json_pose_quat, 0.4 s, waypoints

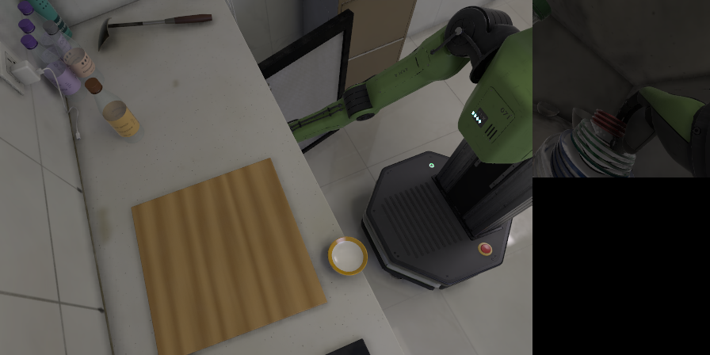R 680 -374 143, 78 -13 -61, 61 -9 79, 31, tips 15 21 125, 23 67 125, 6 67 125, -10 40 65. Base. Camera 631 270 1254, -4 -43 -90, -93 34 -11
{"arm": {"position": [0.680, -0.374, 0.143], "rotation": [0.336, 0.682, 0.584, 0.284], "gripper": 0.031, "thumb": [0.015, 0.021, 0.125], "index": [0.023, 0.067, 0.125], "middle": [0.006, 0.067, 0.125], "ring": [-0.010, 0.040, 0.065]}, "base": [0.000, 0.000, 0.000]}

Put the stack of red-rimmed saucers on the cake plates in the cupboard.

{"arm": {"position": [0.666, -0.374, 0.150], "rotation": [0.333, 0.676, 0.591, 0.289], "gripper": 0.044, "thumb": [0.016, 0.013, 0.125], "index": [0.023, 0.071, 0.125], "middle": [0.006, 0.072, 0.125], "ring": [-0.010, 0.040, 0.066]}}
